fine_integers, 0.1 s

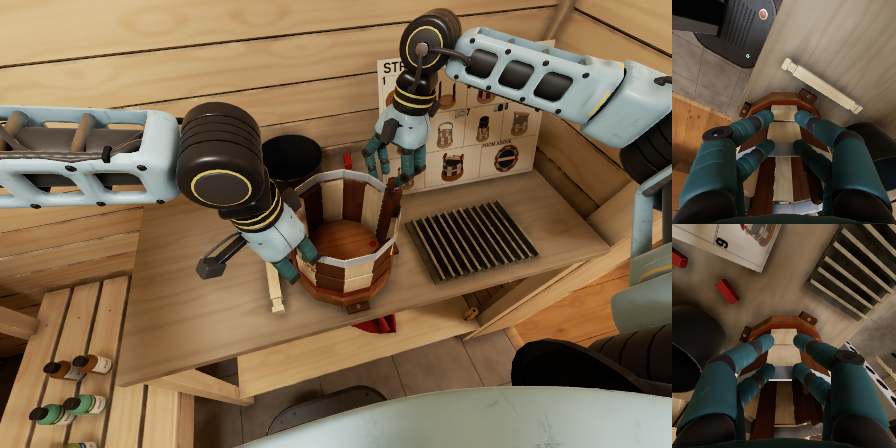R 466 -215 983, -8 14 -99, -87 -50 0, 19, tips 18 -18 131, 19 18 131, -19 18 131, -19 -18 131. L 346 -7 982, 8 -14 -99, 87 50 0, 21, tips 18 18 131, 19 -18 131, -19 -18 131, -19 18 131. Base. Head -15 54. Camera 124 -20 1363, 56 -15 -81, -26 -96 0
46631,-21495,98252,-26401,15314,2193,1904,1842,-1766,13140,1857,1758,13129,-1857,1763,13128,-1857,-1821,13093,34635,-666,98219,15016,25965,-1180,2069,1846,1843,13104,1857,-1847,13127,-1857,-1831,13090,-1857,1839,13100,0,0,0,-2663,9482

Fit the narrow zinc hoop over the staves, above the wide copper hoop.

46431,-21181,95179,-26371,15243,2252,1919,1843,-1764,13142,1857,1782,13137,-1857,1955,13189,-1857,-1873,13120,34787,-981,95177,14964,25899,-1234,2066,1847,1804,13160,1857,-1821,13142,-1857,-1989,13181,-1857,1953,13185,-10,-21,-1,-2653,9481
